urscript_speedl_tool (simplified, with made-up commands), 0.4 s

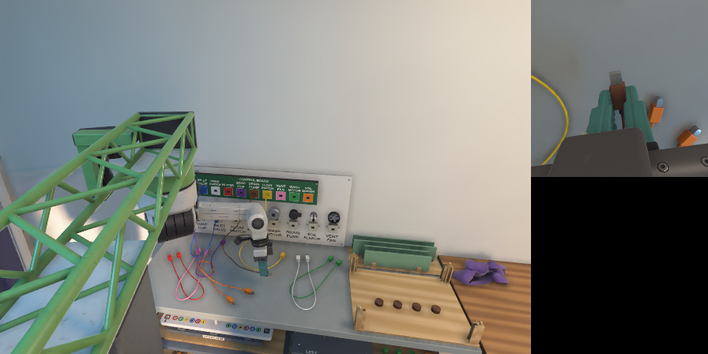R -7 861 1003, 11 99 -9, -5 -9 -99, 15. Base. Camera 930, 0 42 91, 100 0 0

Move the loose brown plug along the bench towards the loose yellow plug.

speedl(in_tool([0.109, -0.040, 0.097, 0.21, 0.27, -0.26]), a=5)
rq_move(255)
set_base([0.000, 0.000, 0.000])
